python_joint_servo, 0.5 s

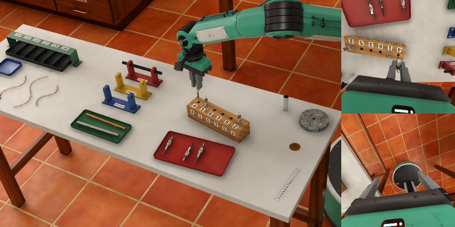R joints 108 6 -87 92 -72 94 -93, 491 97 267, 0 0 -100, 0 -100 0, 110. L joints -26 125 -1 92 124 -62 89, 524 595 138, 0 0 -100, 100 -2 0, 12. Torso joints 562. Camera -500 1694 1398, 54 -50 -68, -75 -65 -12
right.servo_j([1.880, 0.106, -1.519, 1.612, -1.261, 1.640, -1.617])
right.gripper.move(0.110)
left.servo_j([-0.462, 2.175, -0.024, 1.597, 2.168, -1.074, 1.557])
left.gripper.move(0.012)
torso.move(0.562)

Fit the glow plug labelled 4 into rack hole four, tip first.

right.servo_j([1.880, 0.105, -1.519, 1.609, -1.261, 1.641, -1.619])
left.servo_j([-0.497, 2.164, -0.018, 1.596, 2.155, -1.042, 1.561])
left.gripper.move(0.000)
